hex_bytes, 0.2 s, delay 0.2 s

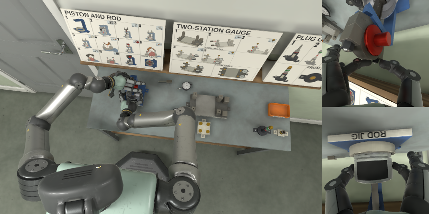R -167 1250 428, 11 50 86, -99 0 12, 77, tips 0 -52 145, 23 78 145, 0 43 145, -23 77 145. L -157 1093 467, 55 71 44, -72 15 68, 15, tips 0 17 129, 23 -82 143, 0 -15 131, -23 -82 143. Base. Camera 1307, 0 96 27, 100 0 0

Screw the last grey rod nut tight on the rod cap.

8007FC8028008008008248008008008008008008008008008008008007E37F580556074A561E2B800800800800800800800800800800800800800800800
